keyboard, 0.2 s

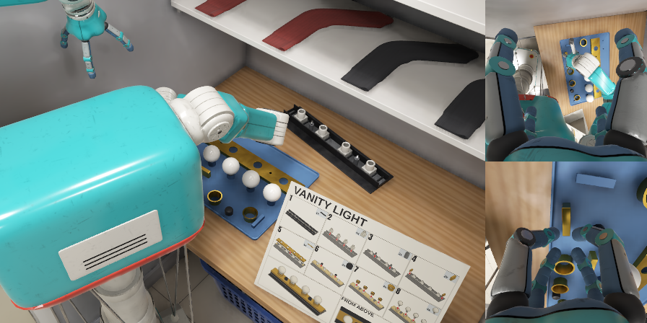R -193 1088 1009, 0 100 -1, 98 0 22, 25, tips 0 -20 124, 19 0 123, 0 19 123, -18 0 123. L -312 646 942, 0 93 37, 4 -37 93, 126, tips 0 73 123, 73 0 123, 0 -73 123, -73 0 123. Base. Camera 1157, 1 73 68, 100 -2 0

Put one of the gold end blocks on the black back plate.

R> a6 f18 w3 z9
